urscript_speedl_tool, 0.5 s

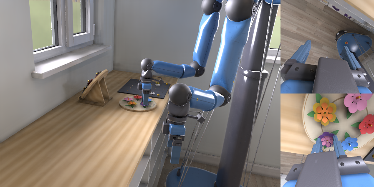R 60 562 1389, 0 100 0, -15 0 99, 35. L 150 511 795, 0 100 0, 0 0 100, 94. Base. Camera 603, 2 35 94, 100 -6 0

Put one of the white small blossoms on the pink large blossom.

speedl(in_tool([-0.001, 0.001, -0.009, 0.00, 0.00, 0.00]), a=5) # right
rq_move(120) # right
speedl(in_tool([0.000, 0.000, 0.000, 0.00, 0.00, 0.00]), a=5) # left
rq_move(0) # left
set_base([0.000, 0.000, 0.000])
